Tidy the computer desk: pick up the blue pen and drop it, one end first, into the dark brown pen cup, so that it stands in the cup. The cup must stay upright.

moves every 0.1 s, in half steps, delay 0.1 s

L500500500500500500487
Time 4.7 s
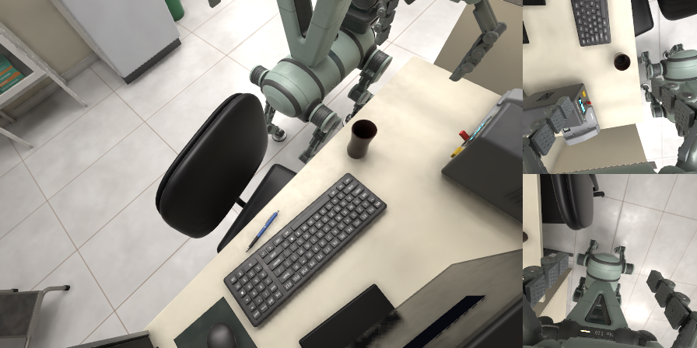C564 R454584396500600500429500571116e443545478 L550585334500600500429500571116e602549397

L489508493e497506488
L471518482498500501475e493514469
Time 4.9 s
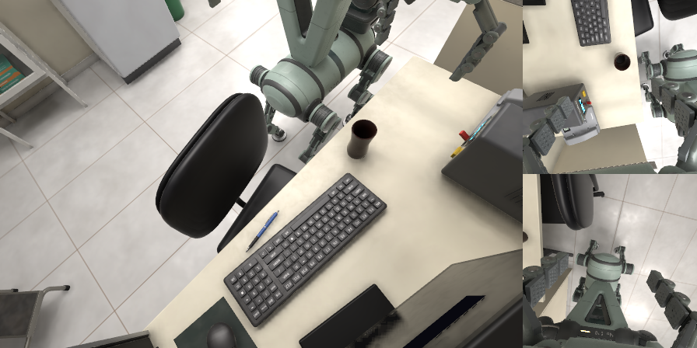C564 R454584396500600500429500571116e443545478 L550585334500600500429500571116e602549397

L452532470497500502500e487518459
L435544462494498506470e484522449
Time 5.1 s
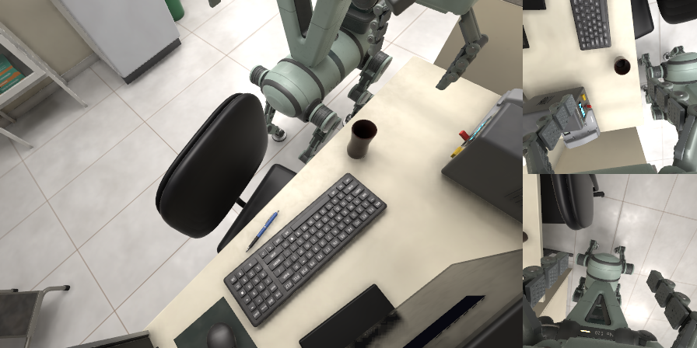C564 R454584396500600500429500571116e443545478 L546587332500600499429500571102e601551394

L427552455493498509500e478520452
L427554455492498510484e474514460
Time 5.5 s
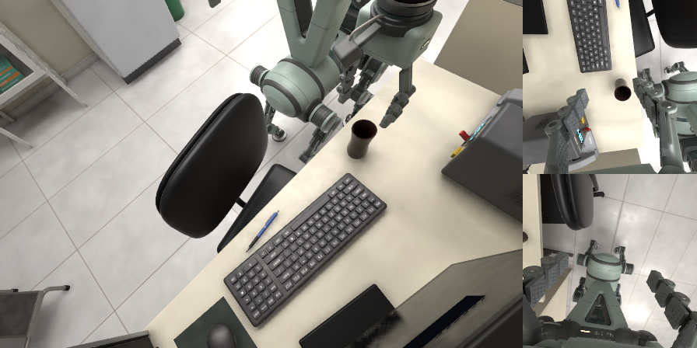C564 R454584396500600500429500571116e443545478 L530599322495600494428501570067e595555384

L428558457490498511500e474522460
L428558457490498511481e475528459
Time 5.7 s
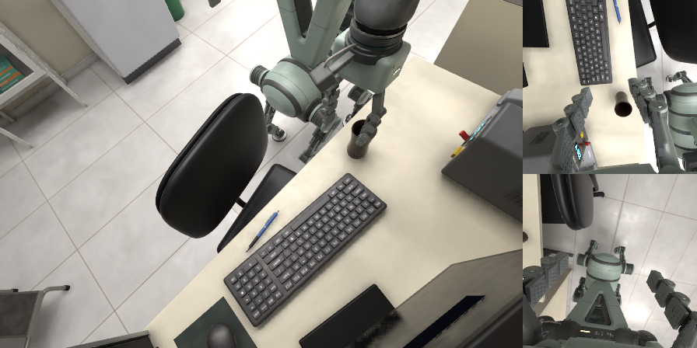C564 R454584396500600500429500571116e443545478 L522605317492599490428501569055e592556380

L430562458488498512500
L430562458488496512480
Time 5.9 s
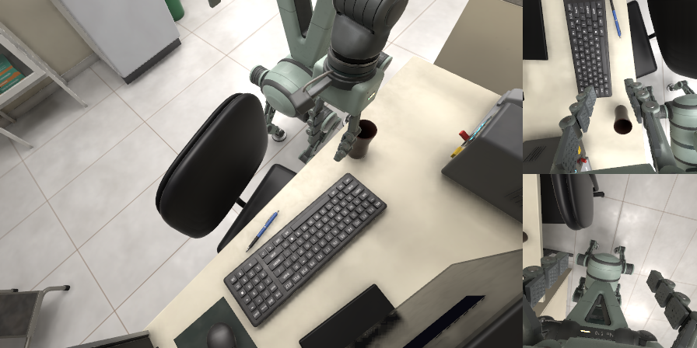C564 R454584396500600500429500571116e443545478 L514612313488598487427501568043e588559375

L431564459490498511500
L432566461489498509486
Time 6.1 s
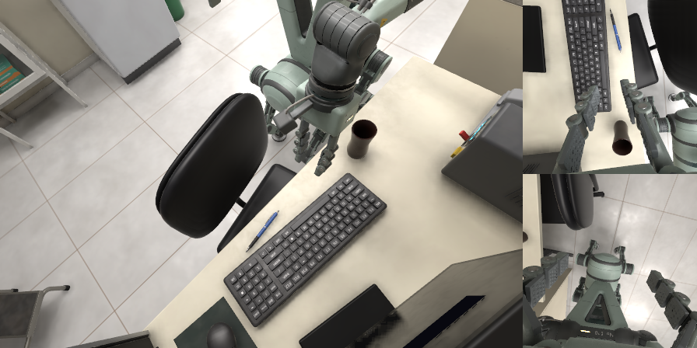C564 R454584396500600500429500571116e443545478 L507619308485597483426501567030e584560372

L435568462487498510500
L438568463488498512500
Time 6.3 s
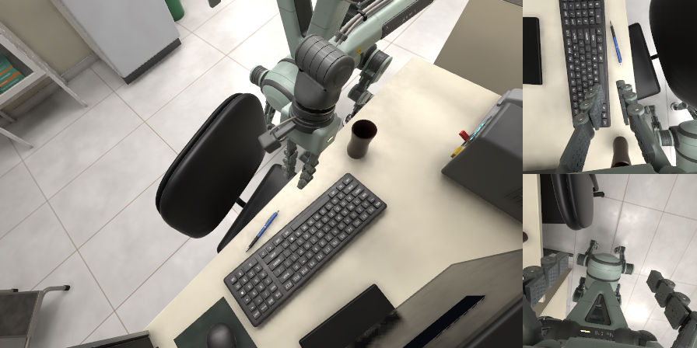C564 R454584396500600500429500571116e443545478 L499626304482596479425501567022e579562368

L441572463488498512500e468530470
L442578465488496512500e469536467
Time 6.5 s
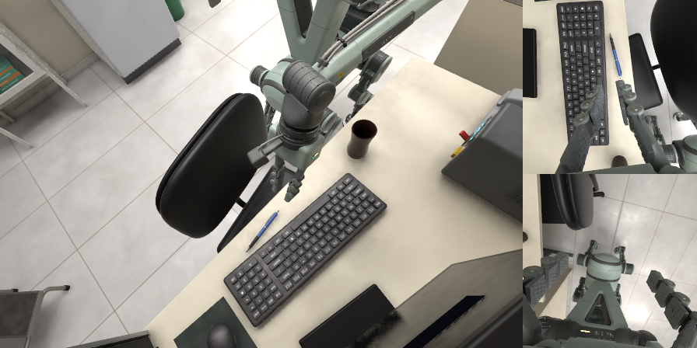C564 R454584396500600500429500571116e443545478 L493634300479594475425501566022e575564366

L445580467487496513500
L452582470487498513500
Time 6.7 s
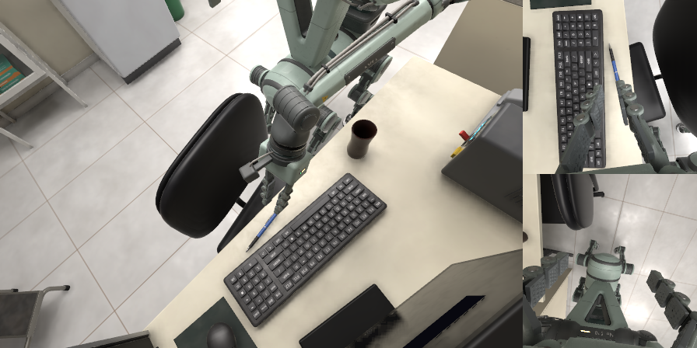C564 R454584396500600500429500571116e443545478 L486643296476592471424501565022e571568362

L461584477487498513500
L470582481488498512500
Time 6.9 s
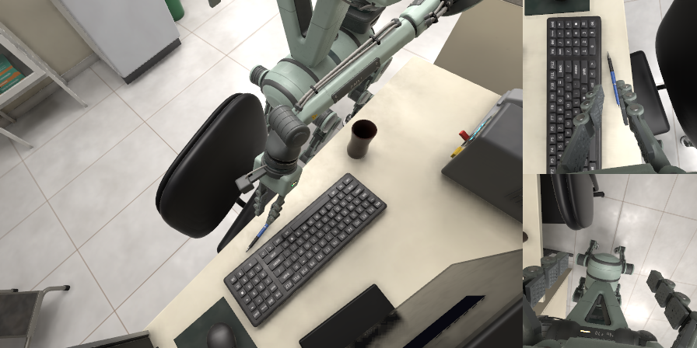C564 R454584396500600500429500571116e443545478 L481652293472590466423500564022e567571359

L481572488492498507500
L491556493495500503500
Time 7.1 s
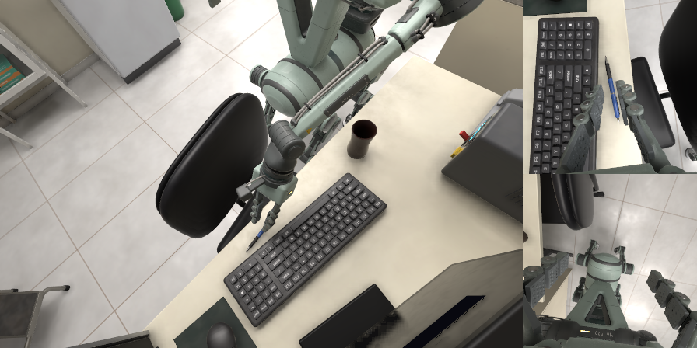C564 R454584396500600500429500571116e443545478 L478661291469587463423500563022e564574357

L496534498
hold
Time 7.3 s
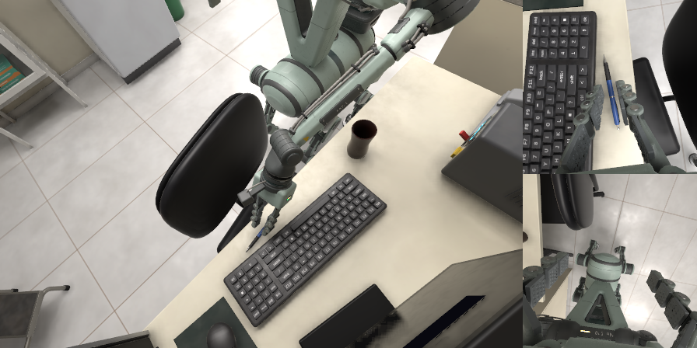C564 R454584396500600500429500571116e443545478 L478667290469587461423500563022e561576356

hold
hold
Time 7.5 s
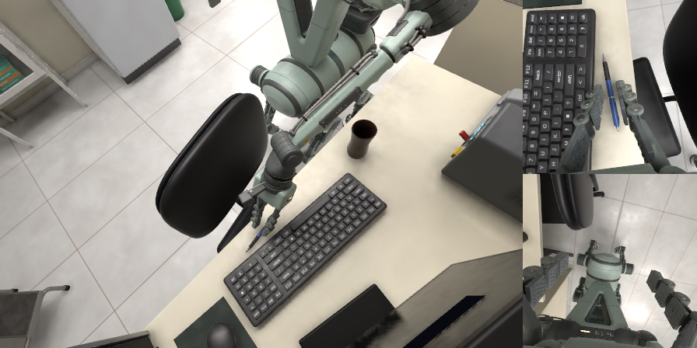C564 R454584396500600500429500571116e443545478 L478667290468587461423500563022e561577356

L500500500
L500504500
L502516499
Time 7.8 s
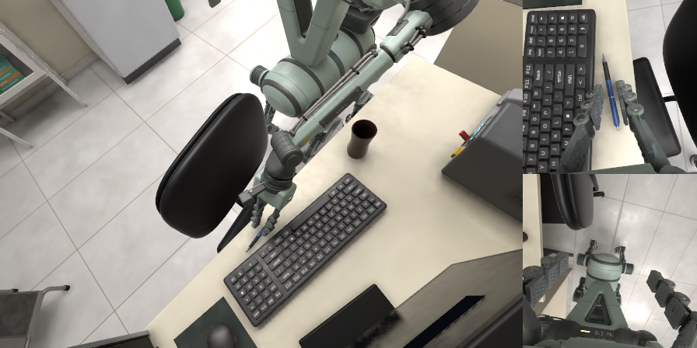C564 R454584396500600500429500571116e443545478 L478667290468587461423500563022e561577356

L502528499
L502526499
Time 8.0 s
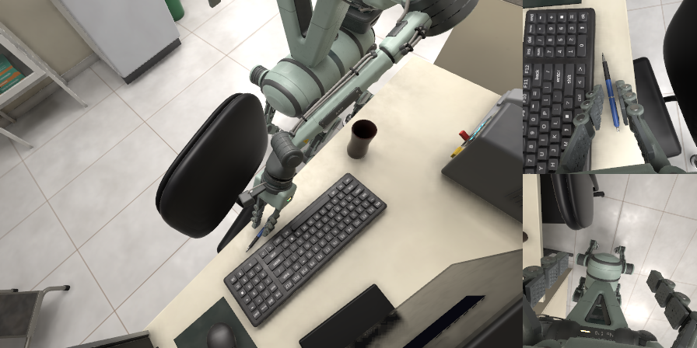C564 R454584396500600500429500571116e443545478 L478669290468587461423500564022e561577356

L502514499
L500506500501500502478
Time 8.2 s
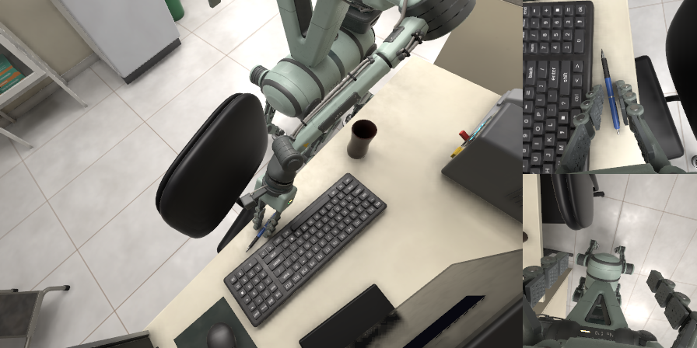C564 R454584396500600500429500571116e443545478 L478672290469587461423500563022e560578355

hold
hold
